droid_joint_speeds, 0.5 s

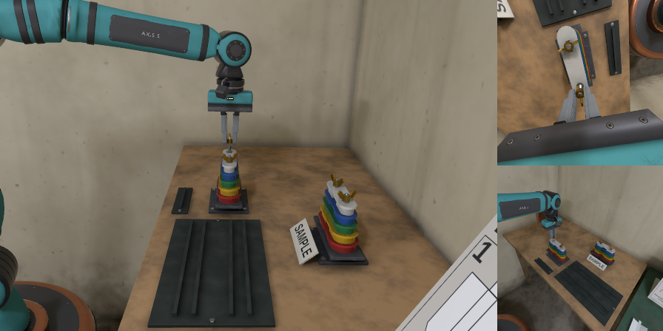R joints -27 2 97 0 81 -74, 612 279 164, 0 0 -100, -98 -19 0, 15. Camera 830 -779 465, -15 93 -33, 99 17 3

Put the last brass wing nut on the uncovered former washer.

[0.00, 0.01, 0.05, 0.00, -0.06, 0.00, 0.94]
